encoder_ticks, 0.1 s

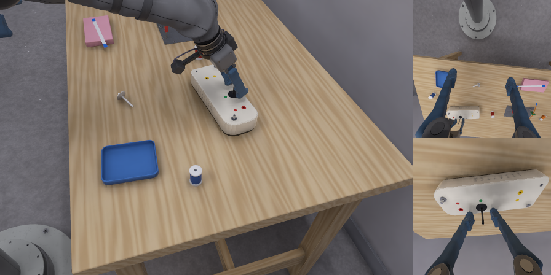R joints 91 -12 127 40 57 49 148, 822 -299 78, 46 -7 -88, 14 99 0, 42. L joints 117 13 -102 105 -94 94 -144, 415 -30 273, 0 0 -100, 39 92 0, 124. Camera 366 -767 596, 41 53 -74, 80 -60 2
3087,1911,3488,2506,2693,2603,3732,42,3378,2201,888,3246,978,3120,404,124

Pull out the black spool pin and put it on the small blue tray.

3089,1906,3490,2516,2699,2592,3729,2,3378,2201,888,3246,978,3120,404,124
